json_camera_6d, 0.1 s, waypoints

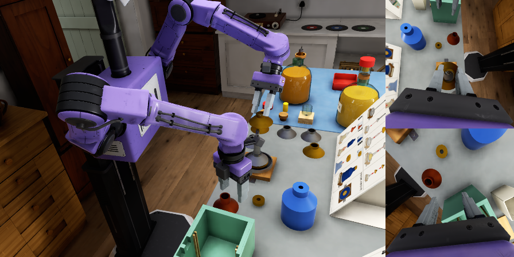R 113 172 839, 11 82 56, 65 36 -67, 57. L 223 -57 991, -22 97 11, -81 -25 53, 30. Base. Camera 768, -11 -83 -55
{"right": {"position": [0.113, 0.172, 0.839], "rotation": [0.753, -0.434, 0.495, 0.649, 0.365, -0.668], "gripper": 0.057}, "left": {"position": [0.223, -0.057, 0.991], "rotation": [-0.536, -0.026, -0.844, -0.815, -0.246, 0.525], "gripper": 0.030}, "base": [0.000, 0.000, 0.000]}

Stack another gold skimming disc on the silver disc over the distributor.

{"right": {"position": [0.114, 0.172, 0.839], "rotation": [0.753, -0.434, 0.495, 0.649, 0.364, -0.668], "gripper": 0.057}, "left": {"position": [0.212, -0.043, 0.991], "rotation": [-0.540, -0.026, -0.841, -0.812, -0.248, 0.529], "gripper": 0.021}, "base": [0.000, 0.000, -0.001]}
